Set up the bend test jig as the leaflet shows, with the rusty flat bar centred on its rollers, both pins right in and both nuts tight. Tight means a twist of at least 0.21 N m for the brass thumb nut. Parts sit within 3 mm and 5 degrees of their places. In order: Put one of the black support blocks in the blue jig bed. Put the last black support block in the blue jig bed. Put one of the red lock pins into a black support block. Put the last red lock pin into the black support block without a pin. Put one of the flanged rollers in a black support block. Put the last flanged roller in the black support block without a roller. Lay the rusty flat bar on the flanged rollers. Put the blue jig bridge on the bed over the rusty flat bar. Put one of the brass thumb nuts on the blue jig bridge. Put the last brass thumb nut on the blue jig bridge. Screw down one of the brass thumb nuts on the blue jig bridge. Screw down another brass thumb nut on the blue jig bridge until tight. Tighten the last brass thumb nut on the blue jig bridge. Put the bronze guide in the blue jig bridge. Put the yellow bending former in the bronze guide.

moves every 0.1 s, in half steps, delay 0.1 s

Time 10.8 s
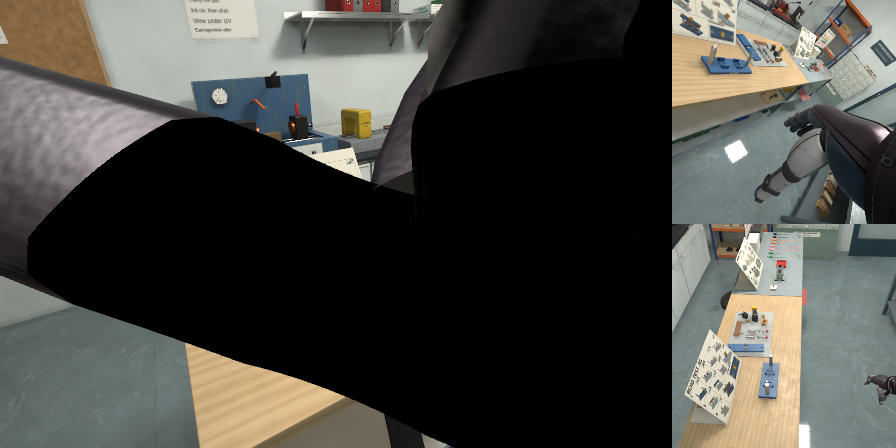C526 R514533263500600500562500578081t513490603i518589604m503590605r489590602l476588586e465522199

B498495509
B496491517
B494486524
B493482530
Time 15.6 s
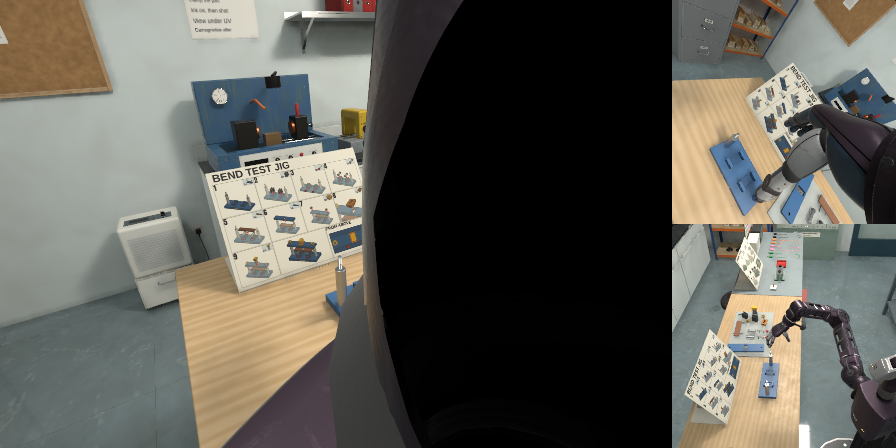C526 R525533385500600500421500561081t513490603i518589604m503590605r489590602l476588586e591522337

B477453507
B475450507
B474448507
B473444508
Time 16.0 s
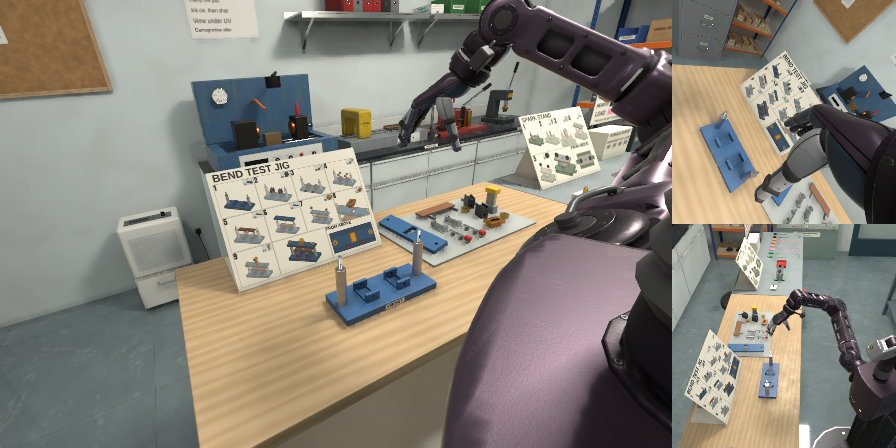C526 R544533395500600500419500559081t513490603i518589604m503590605r489590602l476588586e610522349

B472442508
B471441508
B470440508
B470439509
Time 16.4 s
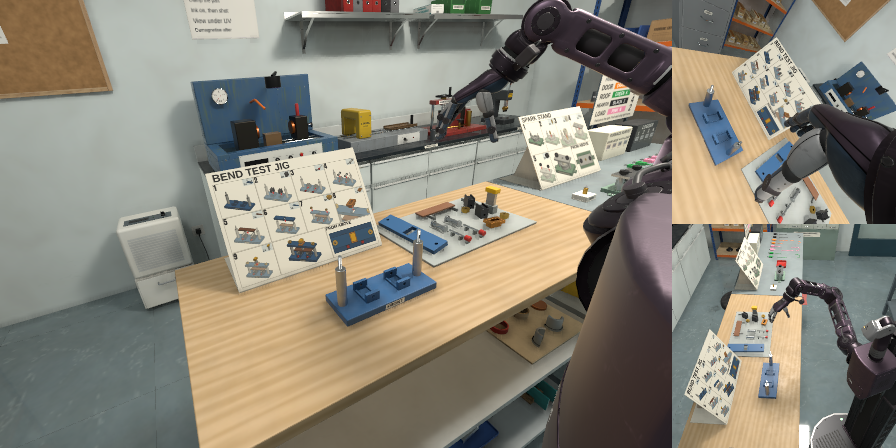C526 R565533409500600500418500557081t513490603i518589604m503590605r489590602l476588586e633522364

B470439509
B469438509
B469437508
B469438508
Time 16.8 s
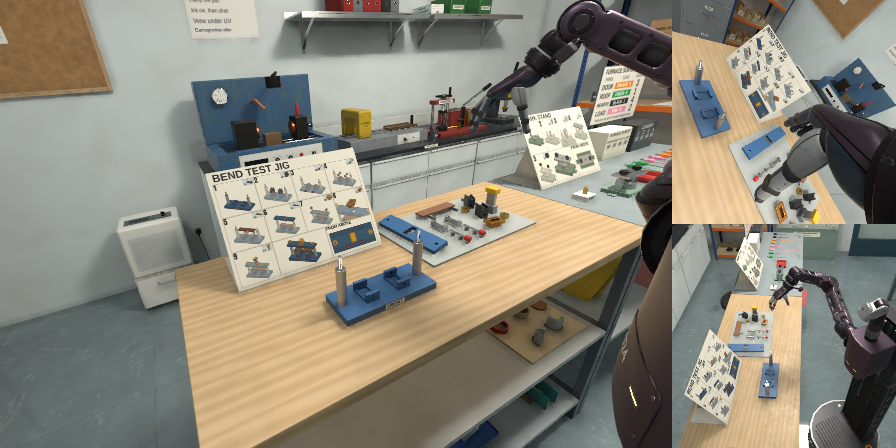C526 R588533423500600500416500555081t513490603i518589604m503590605r489590602l476588586e657522381

B470440509
B471441509
B472442508
B472444507
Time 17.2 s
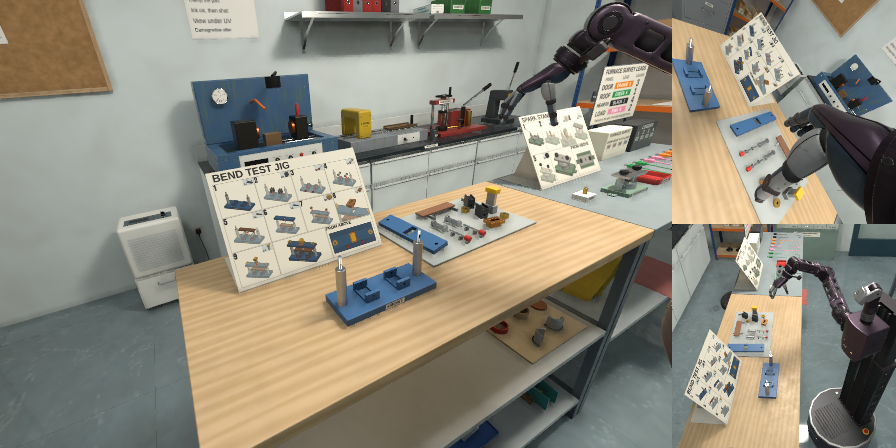C526 R609533438500600500415500553081t513490603i518589604m503590605r489590602l476588586e679522397

B473446507
B474447508
B476451507
B477453507
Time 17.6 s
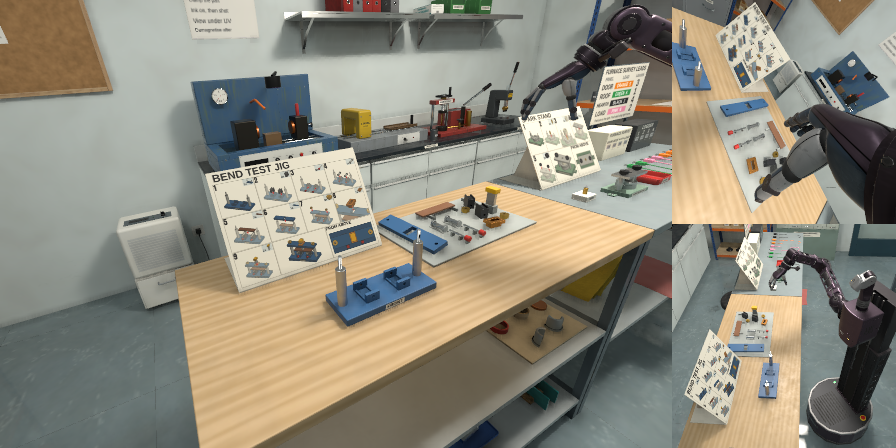C526 R628533451500600500414500551081t513490603i518589604m503590605r489590602l476588586e699522412

B479458506
B480461505
B482464505
B484469504
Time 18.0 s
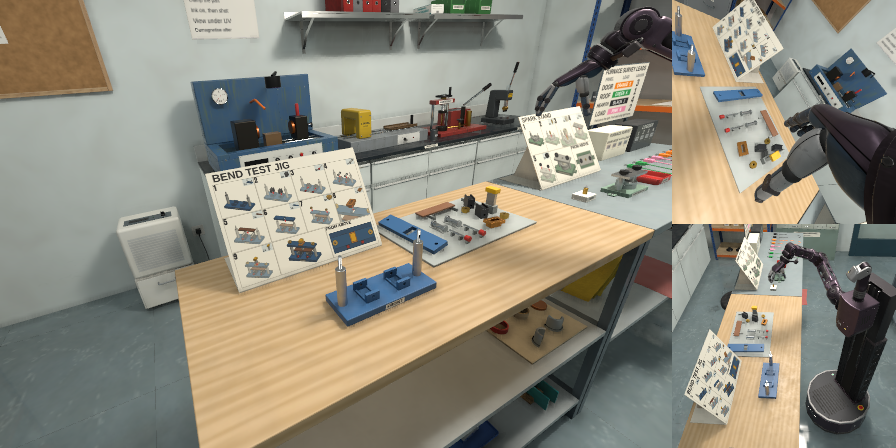C526 R642533461500600500413500549081t513490603i518589604m503590605r489590602l476588586e713522423

B486473504
B489477503
B491481503
B493486502
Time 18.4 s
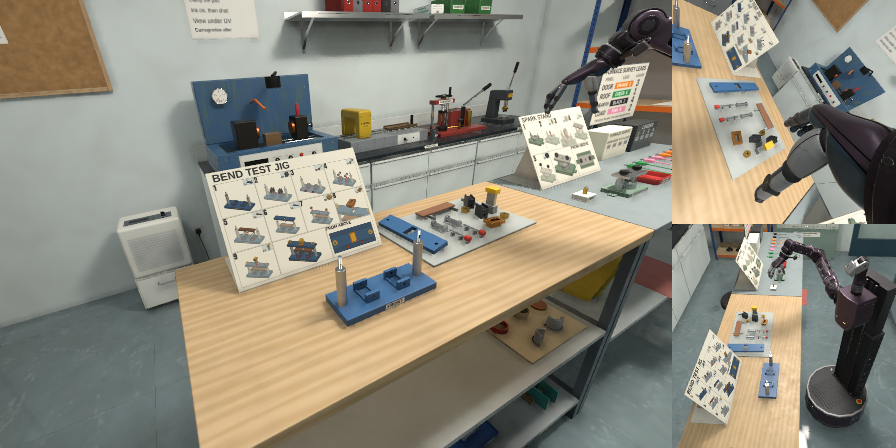C526 R650533468500600500413500549081t513490603i518589604m503590605r489590602l476588586e722522430

B495490501
hold
hold
hold
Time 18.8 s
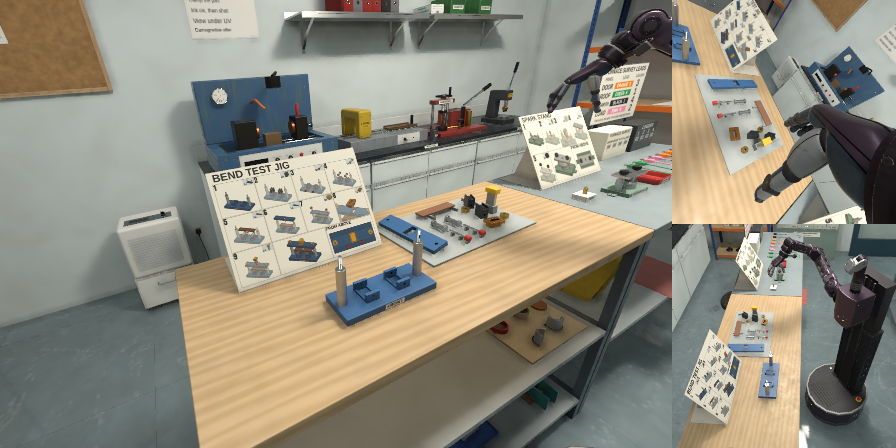C526 R652533469500600500413500548081t513490603i518589604m503590605r489590602l476588586e724522432

hold
hold
hold
Rm500499500
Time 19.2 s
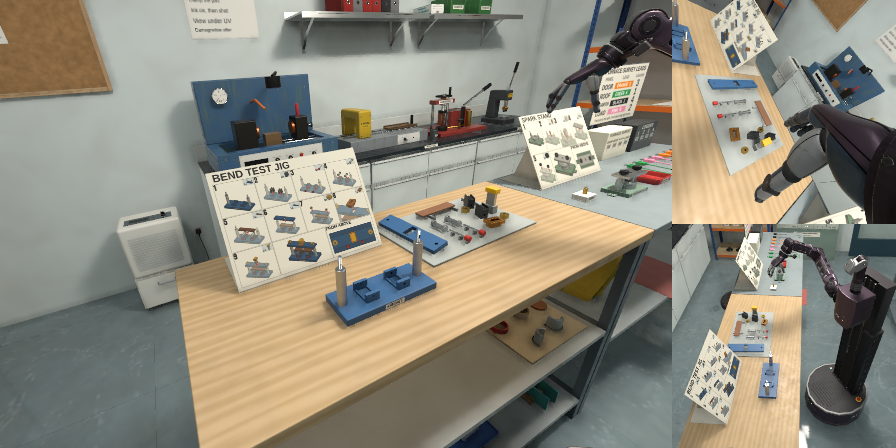C526 R652533469500600500413500548081t513490603i518589604m503590605r489590602l476588586e724522432

Ri498500500m500484499r500491501l500498501
Ri496500500m500463488r500464495l502480506
Ri496500500m501453468r502446473l505455497
Ri497500500m502464463r502456456l506448473
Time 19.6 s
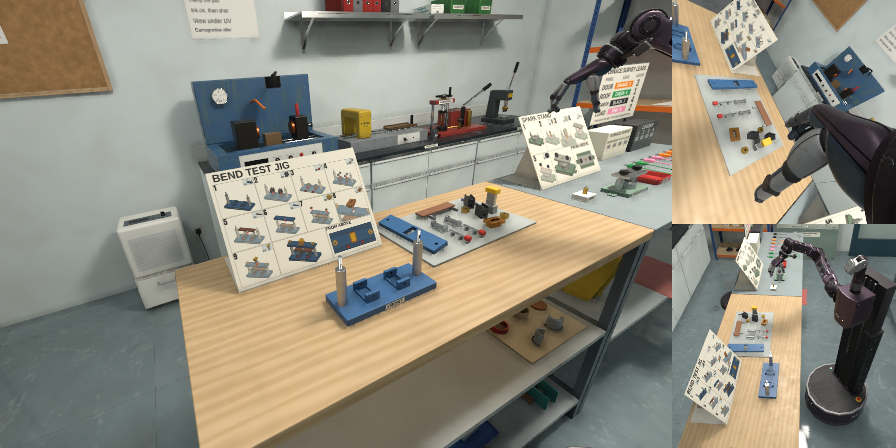C526 R652533469500600500413500548069t513490603i514589604m504553593r489554597l478567591e724522432

Rm502483472l504466460
hold
Rm500498494l500500487
Rm500500496r500500498l501500498
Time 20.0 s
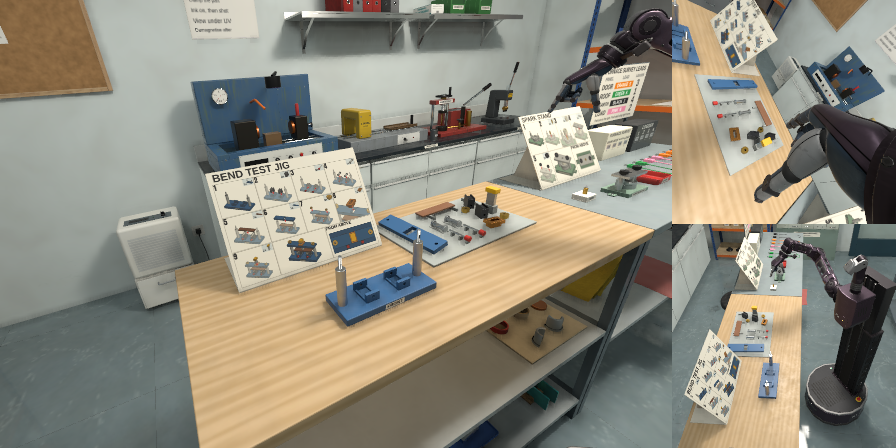C526 R652533469500600500413500548060t513489603i513589604m505536565r491533559l482532552e724522432

R494502501502498500500r500500498l500500498
R479514517506492499500
R455536538514480497500r500500498
R425562560522466498500
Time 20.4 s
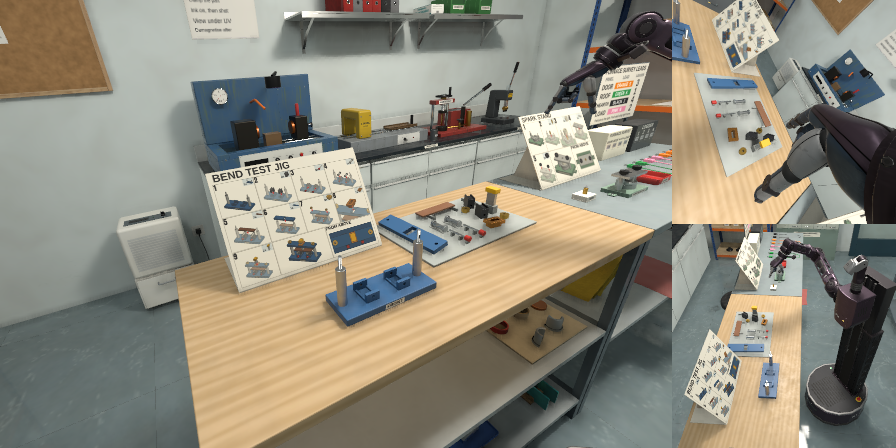C526 R648536473500600504410499543061t513489603i513589604m505537562r491533557l482532551e721524435

R399590574530456496500
R383612575536450495500r500500499
R379624566537450492500
R387620547537454492500
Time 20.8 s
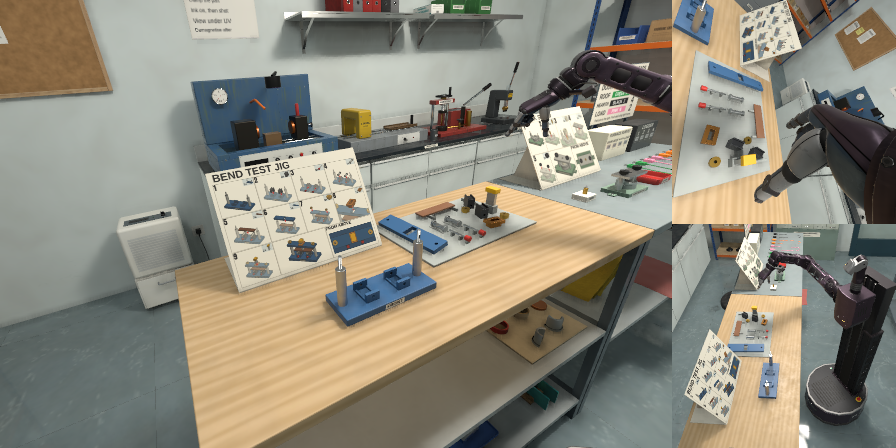C526 R627556488500597525401496512061t513489603i513589604m505537562r491533556l482532550e705537447

R406606529531460494500
R433578514524470495500
R466542503514484497500
R487514498
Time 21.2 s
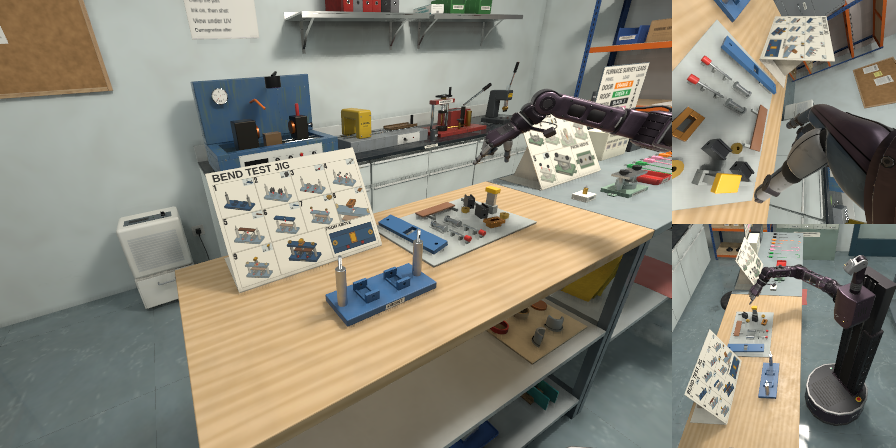C526 R613573493497592539400500491061t513489603i513589604m505537562r491533556l482532550e695548451

hold
hold
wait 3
R499496496
hold
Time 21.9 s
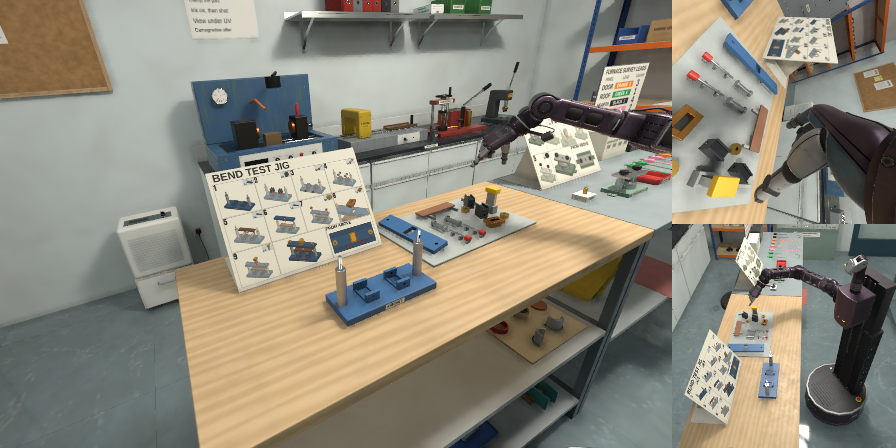C526 R613573493496592540400500490061t513489603i513589604m505537562r491533556l482532550e695548451

hold
hold
R500492498t500505501i500495501
R500486498t500512501i500489501
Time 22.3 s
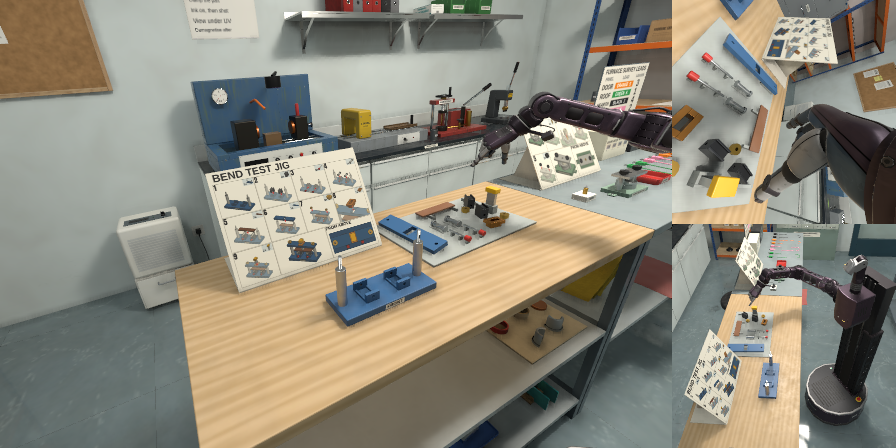C526 R613572493496592540400500490059t513490604i513588604m505537562r491533556l482532550e695548451

R500478498t500513501i500485501
R500480498t500513500i500487500
R500496498t500512500i500487500
R500514498t500513500i500488500
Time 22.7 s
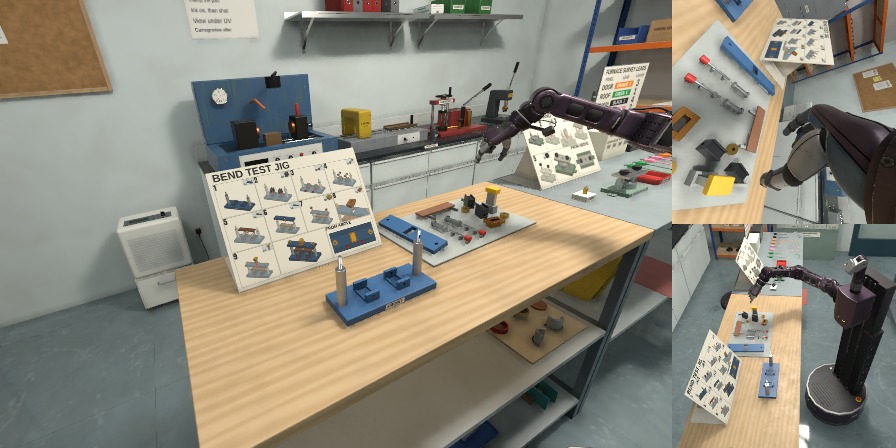C526 R613569493496592540400500490035t513506604i513570605m505537562r491533556l482532550e694548451

R500528498t500506500i500495500
R500534498t501516498i501484498m500500498r500500498l501501498
R500540498t500502500i500498500m499500500r500501500l501500500
R499544496t500499500m500500501
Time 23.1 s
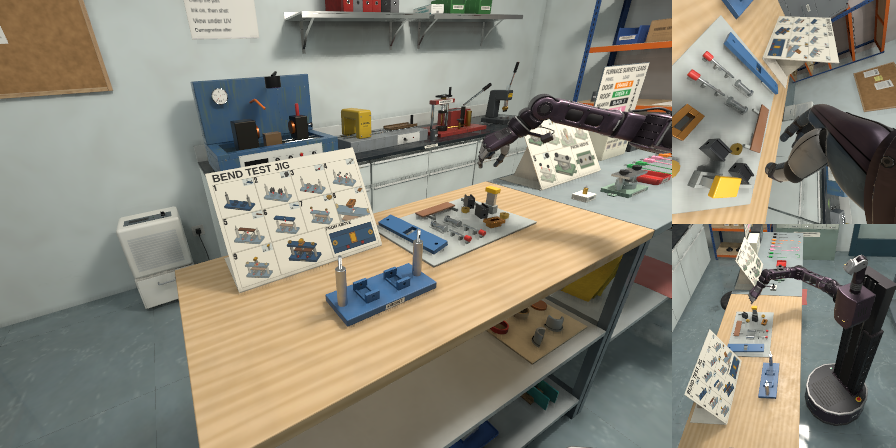C526 R613576493496591540400500490014t513520604i514557605m505537561r491533555l482533549e696548451

R499544496t499497501m500500501l500500501
R500546498
R500546498
R500548498
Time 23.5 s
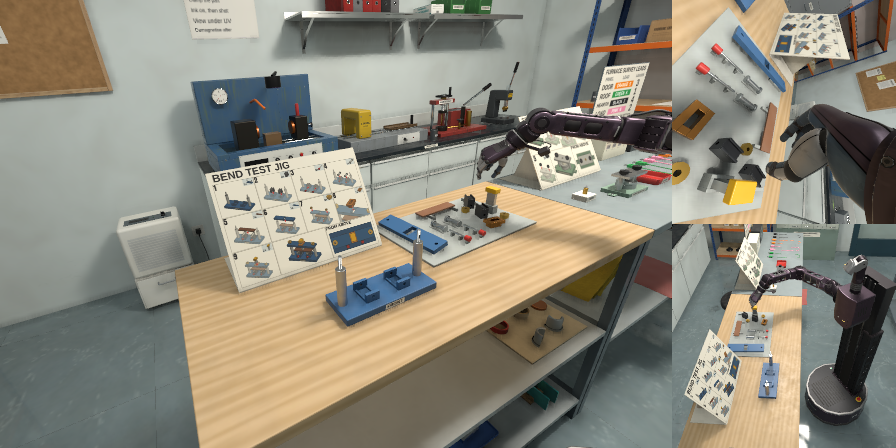C526 R613585493496592540400500490020t512517605i513562605m505537562r491534556l482533550e697549450

R500546498
R500546498502500502500
R500544498
R499542496
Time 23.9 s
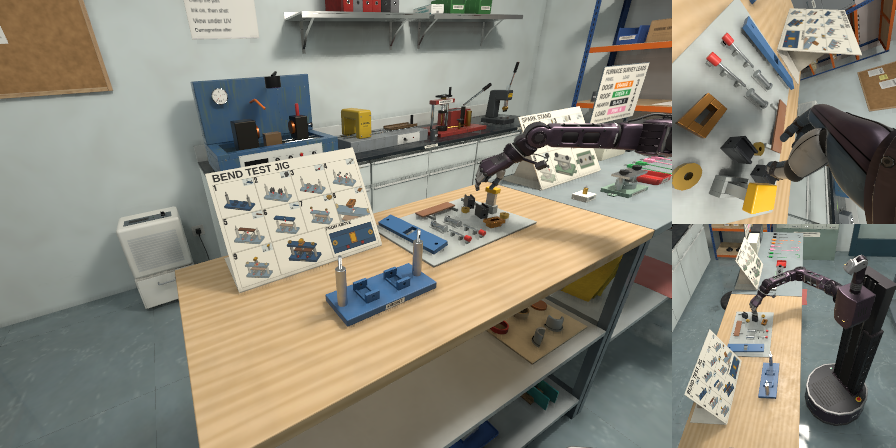C526 R613595493496591541400500490020t512517605i513562605m505537562r491534556l482533550e697551450

R500538498
R500536498
R500532498
R499532496
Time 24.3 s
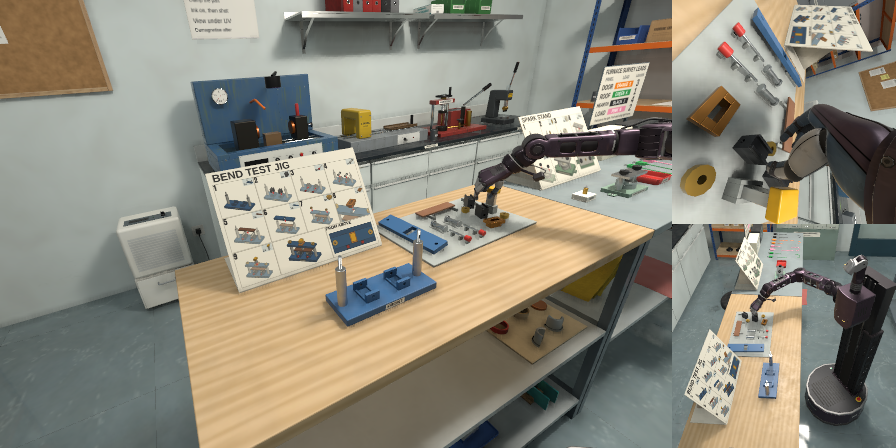C526 R613602493496591541400500490020t512517605i513562605m505537562r491534556l482533550e697553450

R500532498
R500534498
R500524498
hold
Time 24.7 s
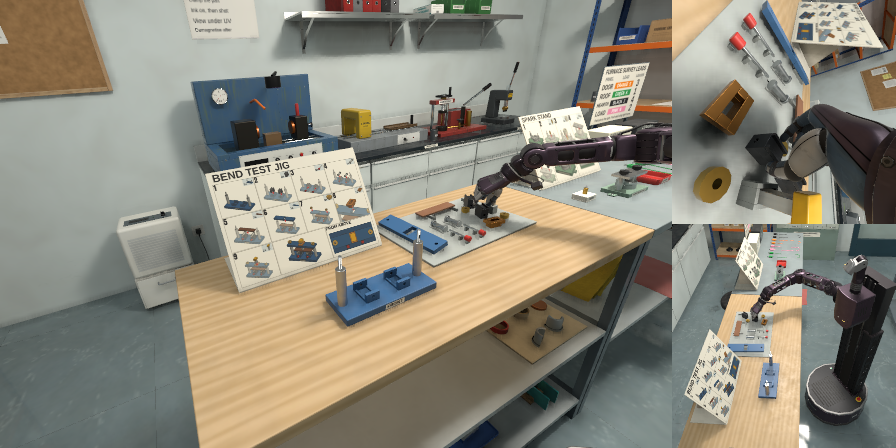C526 R613608493496591541400500490020t512517605i513562605m505537562r491534556l482533550e696556450

hold
hold
R498496498500500498500
Rt500507500i499496500
hold
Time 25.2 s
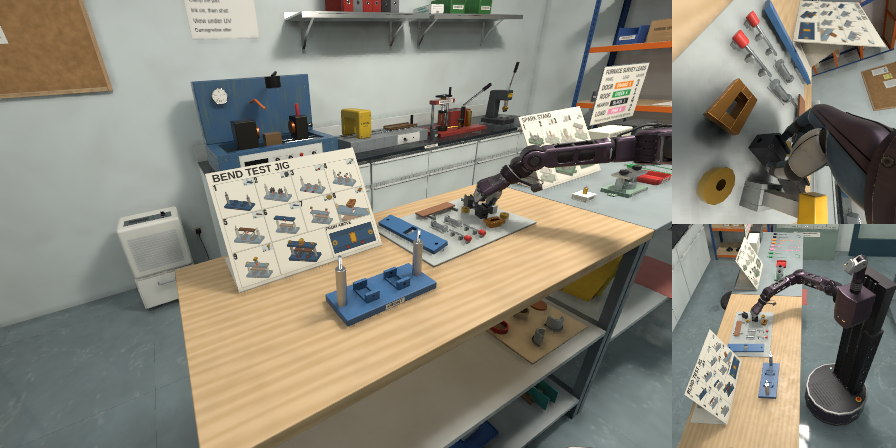C526 R613608493496591541400500490020t512517605i513562605m505537562r491534556l482533550e695556450

R499498496t500507500i500495500
Rt500501500i500495500
Ri500495500
Rt500503499i500499500
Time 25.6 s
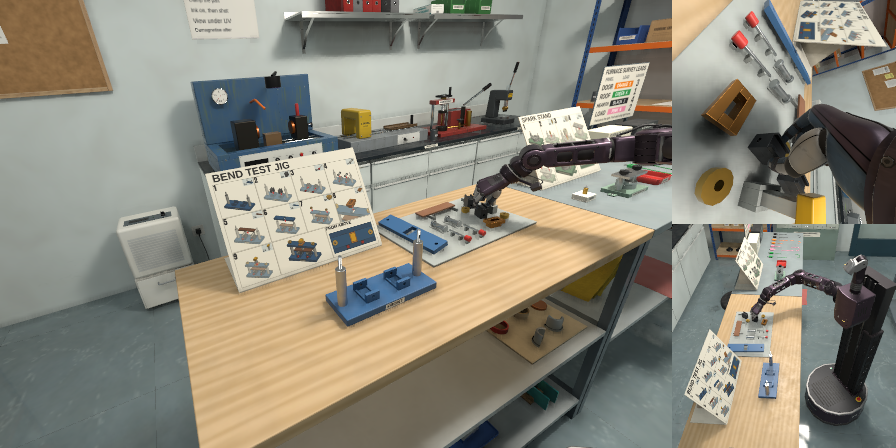C526 R613608493496591541400500490012t512522605i512556606m505537562r491534556l482533550e696556450

Rt501508498i501494498m500500499r500500499l500500499
Rt501513497i502490497m500500497r500500497l500500498
Rt501515496i502487496
R500498498m500500497l501500498
R500496498m500500497r500500498l501501498
R495480497i502487496r500500498
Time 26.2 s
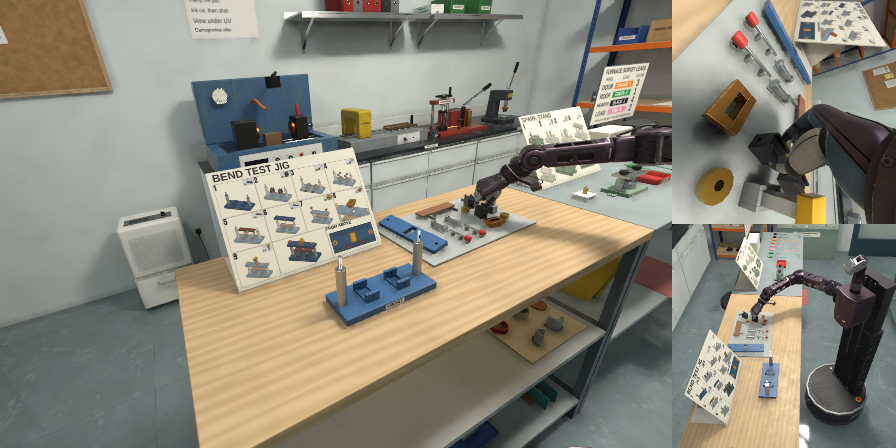C526 R613608493496591541400500490009t512524605i513556605m505537559r492534553l482533548e696556450

R489462494m500500497r500500498l500500498
R466450484500498500500
R441450473500496500500m500500498r500500498l500500498
R415462464502494502500t502514496m500500498r500500498
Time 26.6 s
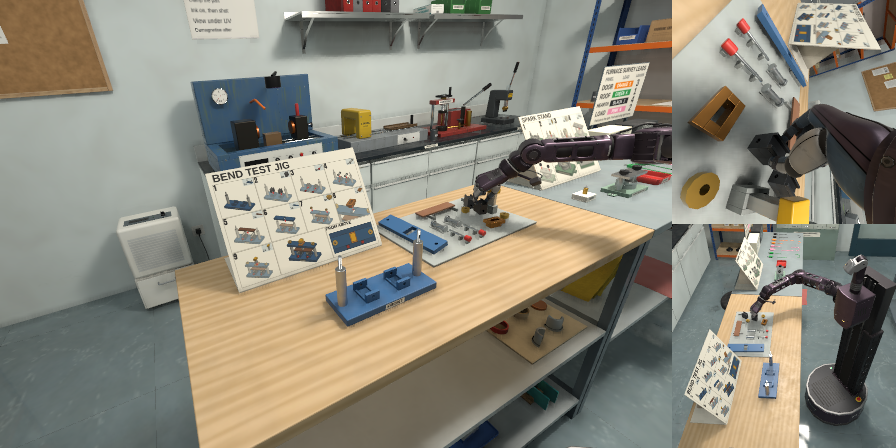C526 R609601491496591540401501490009t512524605i513556605m505537556r492534551l482533546e692557451

R399472457504492501500
R395482448504490501500m500501498r500501498l500501498
R396486440504490501500
R402488430502490502500
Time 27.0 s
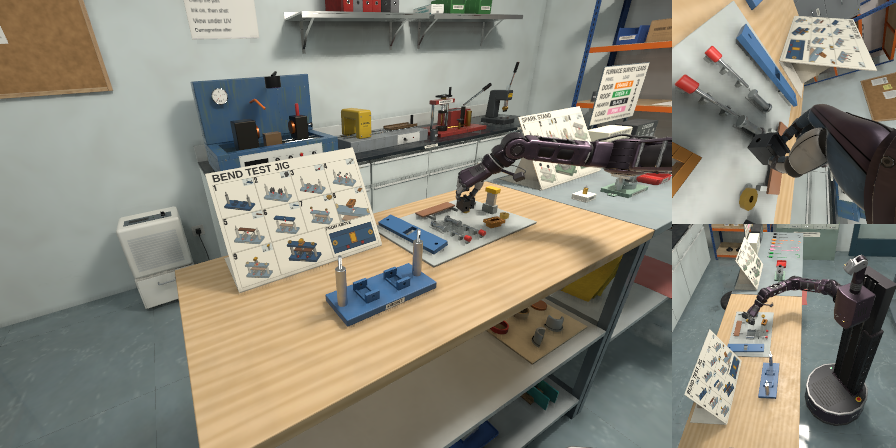C526 R589597483493591542401500484010t513524605i513556605m505537553r492534549l482534544e675565451

R407488423502490502500
R412488418504490501500r500501499
R415488415504490501500
R419488412504490501500
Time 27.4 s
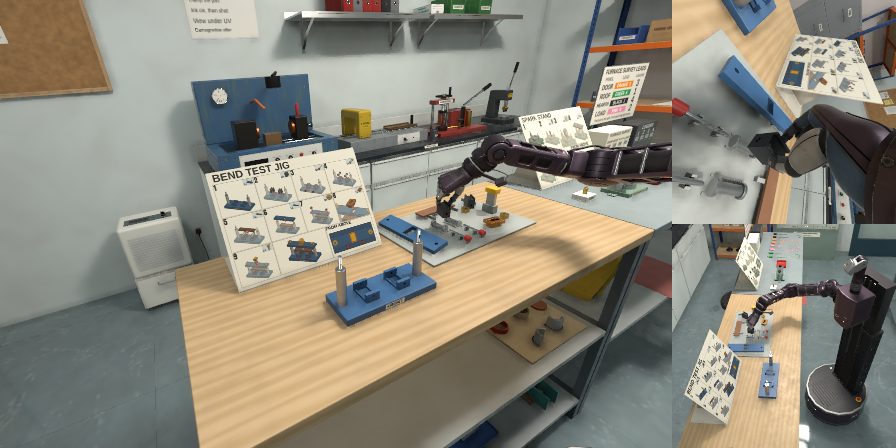C526 R571595468490590543403500477010t513524605i513556605m505538553r492535548l482535543e659569448

R422488410502490502500
R424486405502490502500e423502475
R426486407502490502500
R428488407502490502500
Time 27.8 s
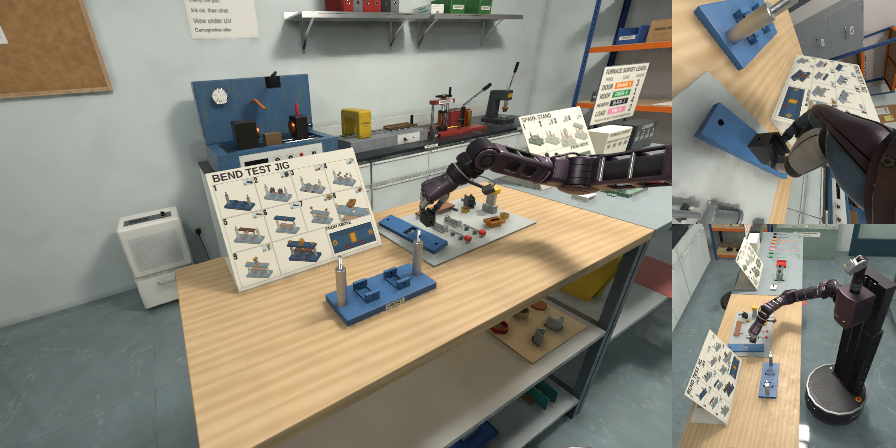C526 R555593451487589544404500471010t513524605i513556605m505538553r492536547l482535543e644570443

R427490405502490502500
R427488405505490503500
R429486402505490503500
R429488402502490502500
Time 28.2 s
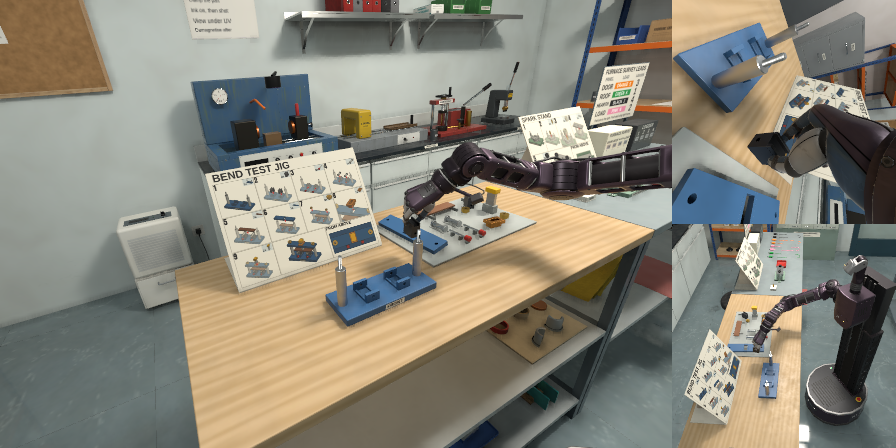C526 R540592433483588545406500465010t513524605i513556605m505538553r492536547l482535543e629570434

R429490402502490502500
R429492404502490502500
R429494404505490503500
R431498404503490504500
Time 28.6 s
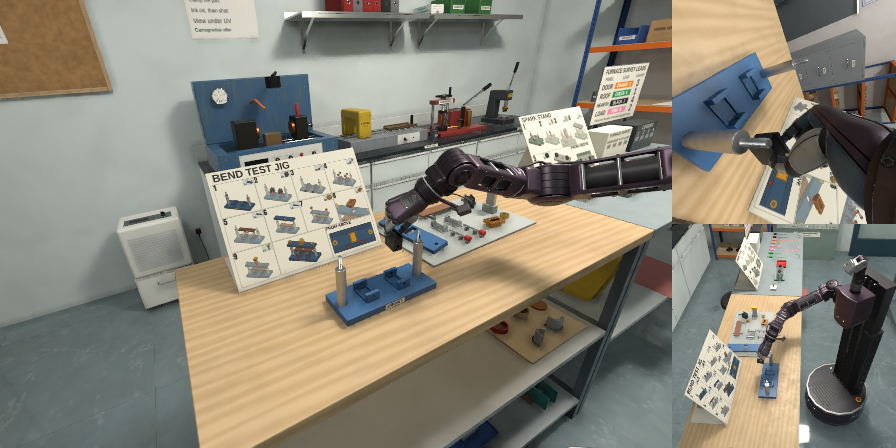C526 R525590415480587545409501458010t513524605i513556605m505538553r492536547l482535543e615568421

R432502406503490504500
R438508415
R448516427502496502500e457474429
R468528451e473478457
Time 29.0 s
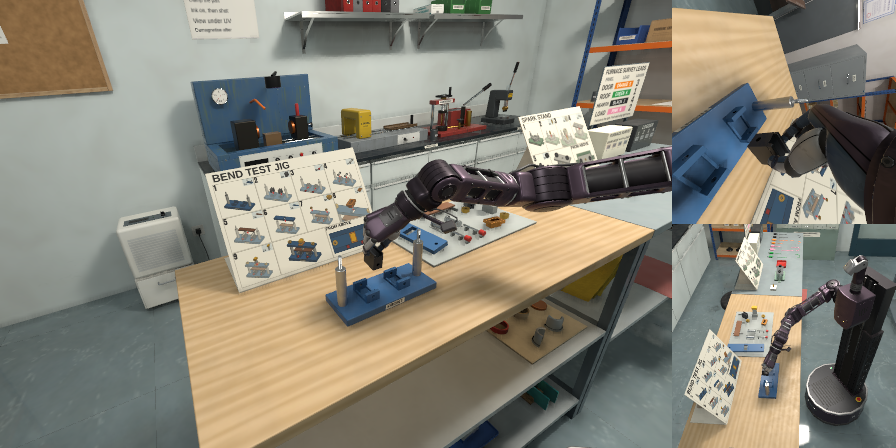C526 R512592397477586545411500454010t514524605i513556605m505538553r492536547l482535543e604564406

R485532477e486488480
R494522493
R500508498
hold
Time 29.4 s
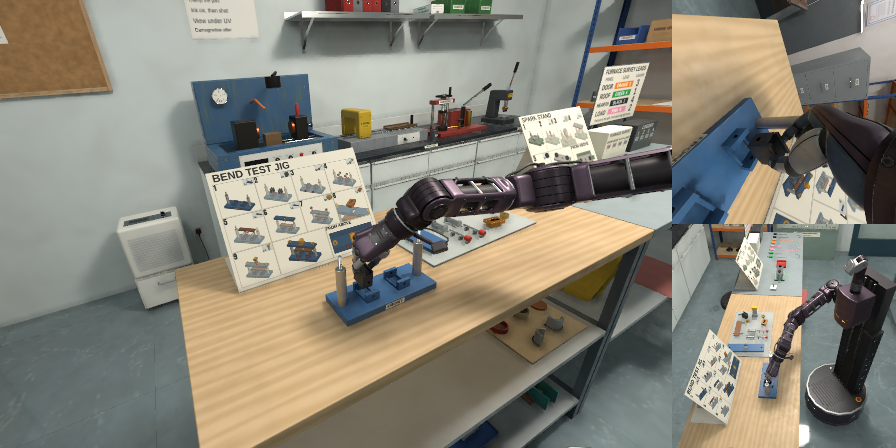C526 R508597393476586546412500453010t514524605i513556605m505538553r492536547l482535543e602562403

hold
hold
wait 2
R504498499
hold
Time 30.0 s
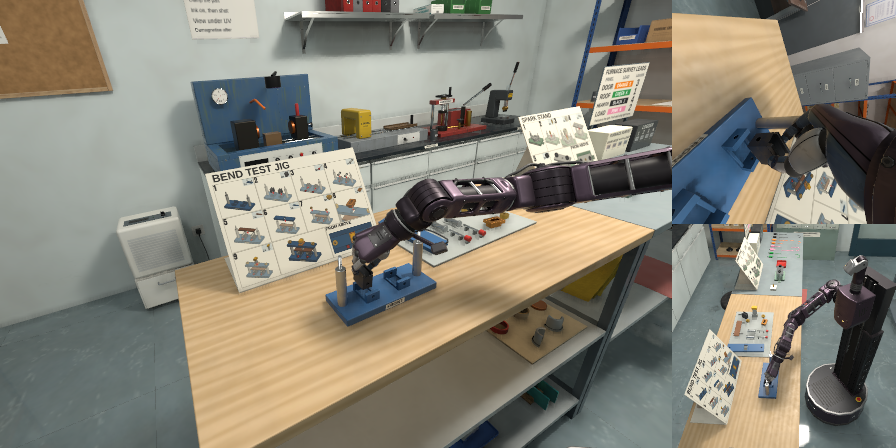C526 R508597393476586545412500453010t514524605i513556605m505538553r492536547l482535543e603562403

hold
R502496498
hold
hold
R505494497
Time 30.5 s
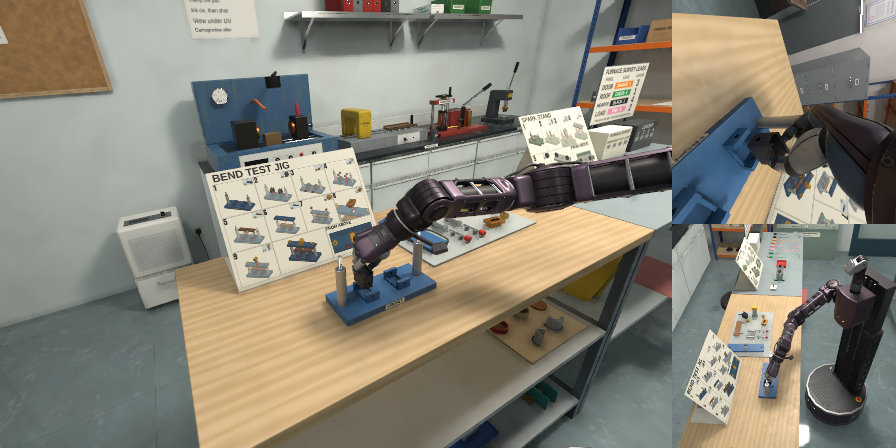C526 R509597393476586545412500453010t514524605i513556605m505538553r492536547l482535543e603562403

R510496498502498500500e502494512
R508502498e502492512
R504510499e501496506
R503512495e500502500
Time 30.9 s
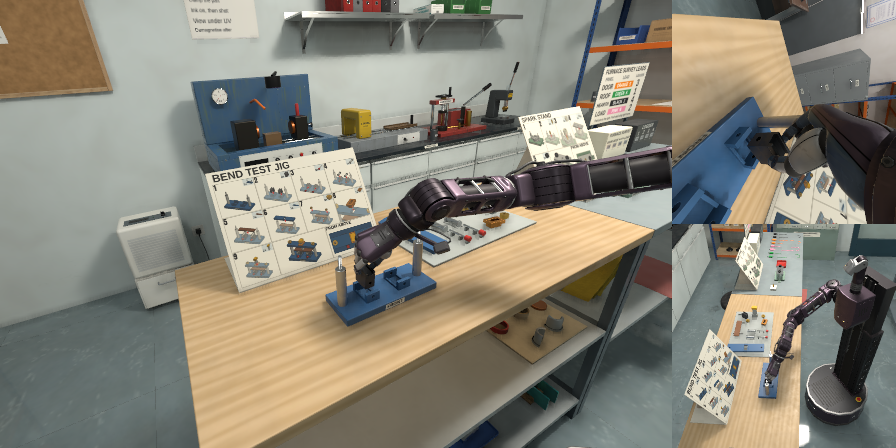C526 R509598393476585546412501452010t514524605i513556605m505538553r492536547l482535543e603562405

R503508495
R503502495
R505500493
hold
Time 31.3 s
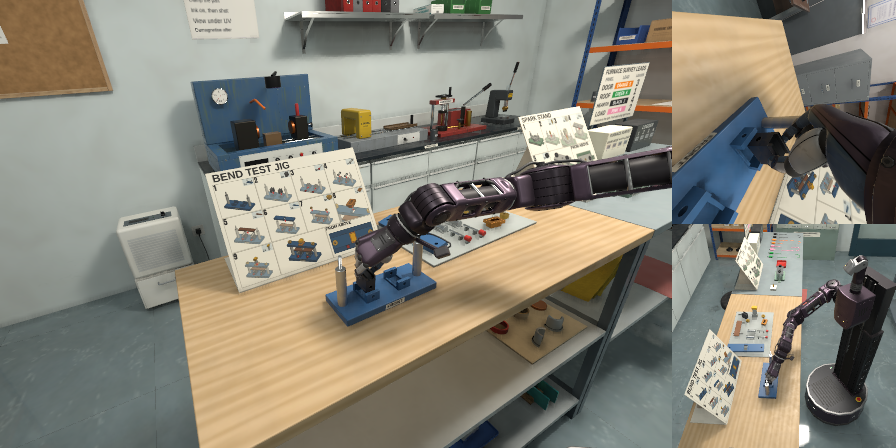C526 R510599393476585546412501453010t514524605i513556605m505538553r492536547l482535543e603562405

R503500495
R502502498
R502504500498500500500
R502504502492500502500
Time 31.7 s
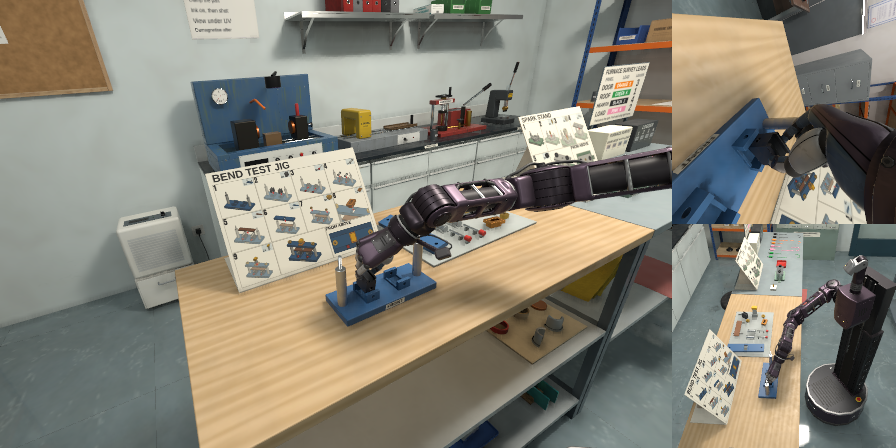C526 R510600392476585546412501453010t514524605i513556605m505538553r492536547l482535543e604563405

R503504505486500503500
R504506507483498506500
R504508509481498508500
R504508507484500509500
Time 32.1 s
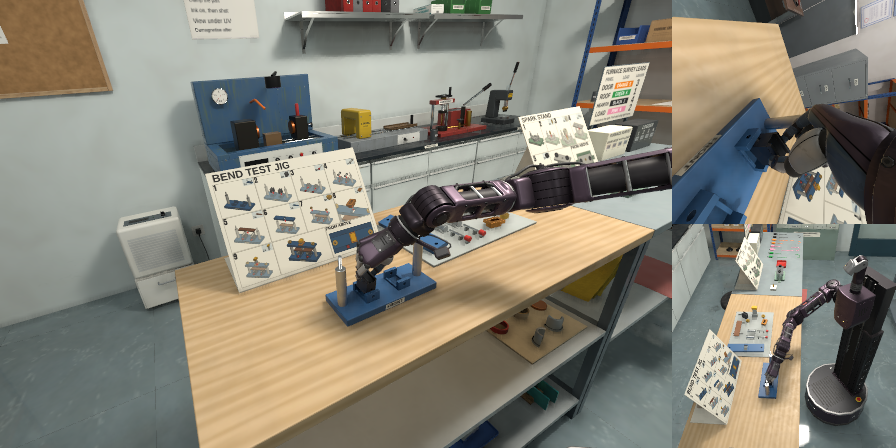C526 R510602393473589538412494452010t514524605i513556605m505538553r492536547l482535543e606566408

R505506505487500507500
hold
R504500499498500502500
R504498499
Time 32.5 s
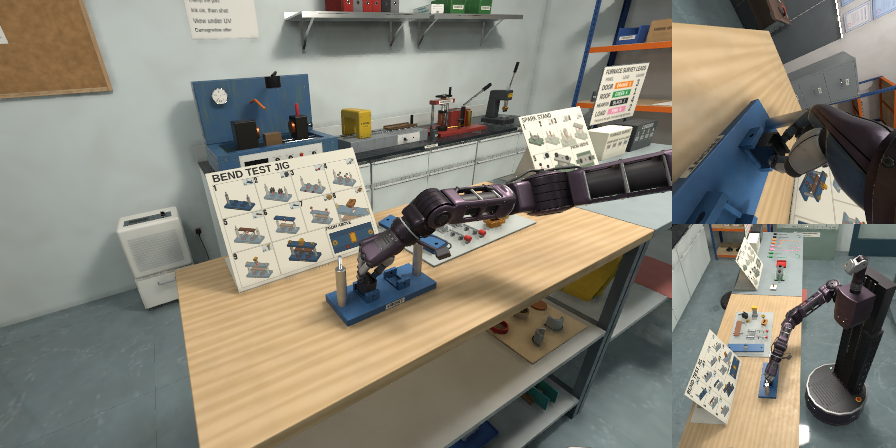C526 R511603394470590531413487453010t514524605i513556605m505538553r492536547l482535543e608568410

R506498501
hold
R502498498502500498500
R499500496503500493500
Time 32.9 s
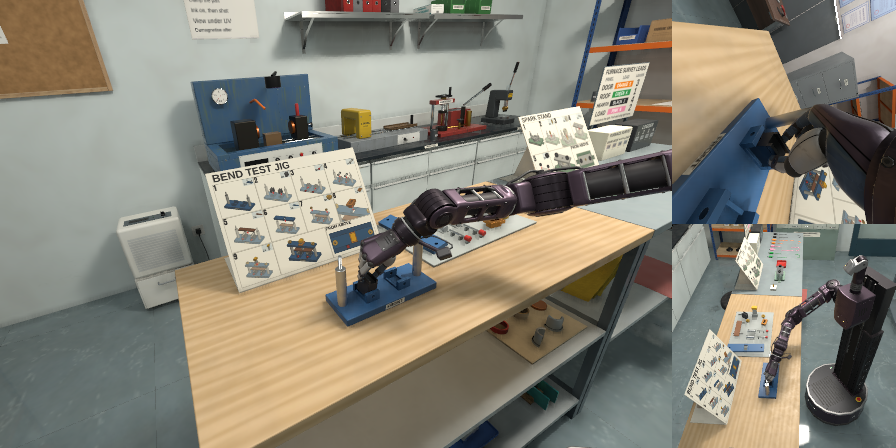C526 R511603395469590531413487453010t514524605i513556605m505538553r492536547l482535543e608568411

R497502495504500489500t499514496
R494504493507500486500
R494504493509500484500e475468468
R495502495508500488500e479470476
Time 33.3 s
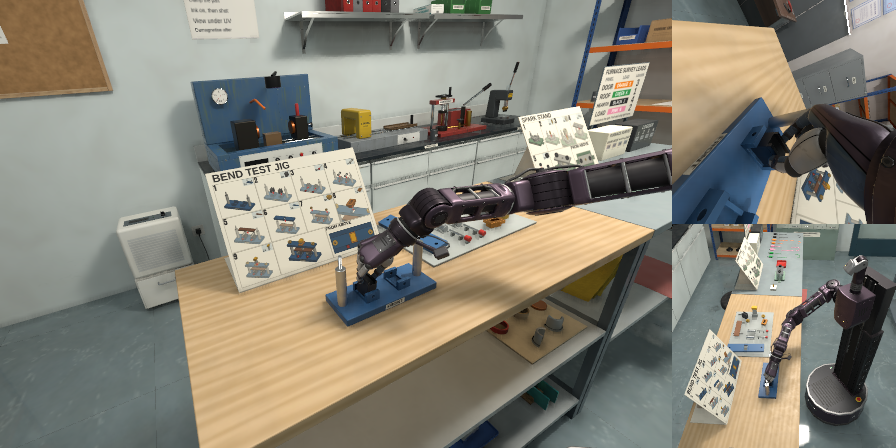C526 R510605394476591534412495452010t513524605i513556605m505538553r492536547l482535543e604564406

R497498496505500493500
hold
R502498498
hold
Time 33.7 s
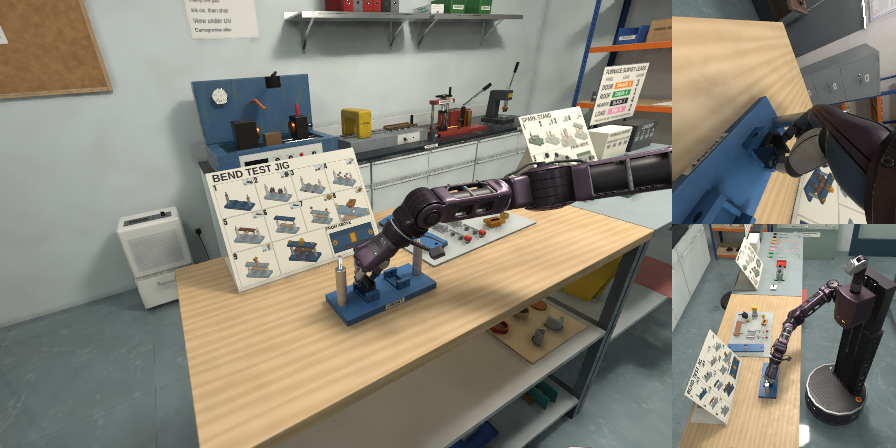C526 R510605394481591537412501452010t513524605i513556605m505538553r492536547l482535543e603562404

hold
Rt501507498i501493498
Rt501500500i500499500e498492502
Rt500498500i500502500
Rt500496500i500504500
